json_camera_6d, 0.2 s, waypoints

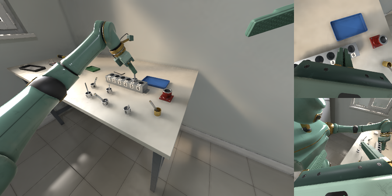R 166 -52 107, -95 24 20, -10 -84 54, 110. L -70 -148 541, 44 52 74, 52 52 -68, 3. Camera 315, 0 -79 -61
{"right": {"position": [0.166, -0.052, 0.107], "rotation": [-0.296, -0.492, -0.818, -0.102, -0.836, 0.540], "gripper": 0.110}, "left": {"position": [-0.070, -0.148, 0.541], "rotation": [0.735, -0.677, 0.036, 0.517, 0.524, -0.677], "gripper": 0.003}}

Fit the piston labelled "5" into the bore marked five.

{"right": {"position": [0.165, -0.052, 0.107], "rotation": [-0.297, -0.492, -0.819, -0.102, -0.836, 0.539], "gripper": 0.110}, "left": {"position": [-0.071, -0.131, 0.555], "rotation": [0.736, -0.676, 0.041, 0.515, 0.520, -0.682], "gripper": 0.000}}
